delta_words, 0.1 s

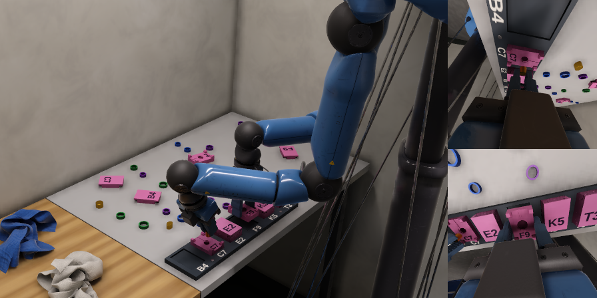R 101 911 1400, 0 100 1, 64 -1 77, 47. L 9 900 1283, 30 88 36, -77 0 63, 13. Base. Camera 966, 2 46 89, 100 -5 0

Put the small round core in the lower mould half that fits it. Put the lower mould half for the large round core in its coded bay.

R down 7 near 5 ccw 1 close 3 L left 4 down 6 near 4 ccw 1 close 7
